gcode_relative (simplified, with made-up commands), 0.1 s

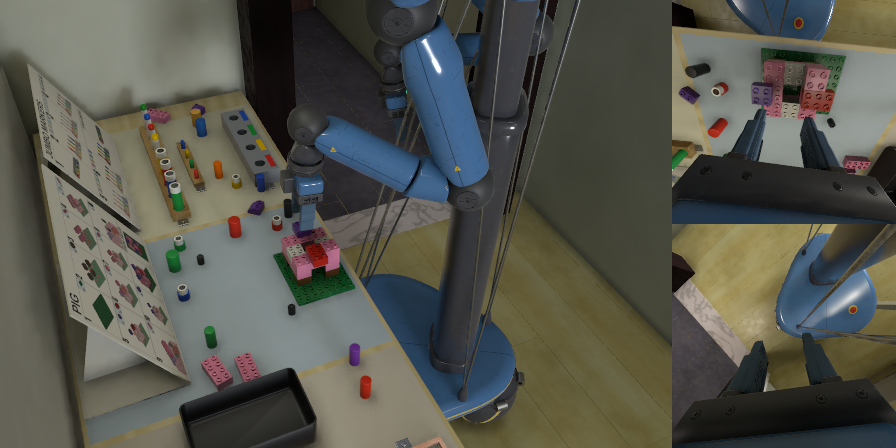R 72 -218 88, -19 -1 -98, -9 100 0, 46. L 253 209 147, 7 0 -100, -42 90 -3, 45. Base. Camera 50 1237 1056, 10 -74 -67, -99 -13 0

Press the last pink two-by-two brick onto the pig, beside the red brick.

T2 G91 G1 X5.8 Y-0.6 Z3.3 A0.2 B-0.5 C-0.2 S45.1
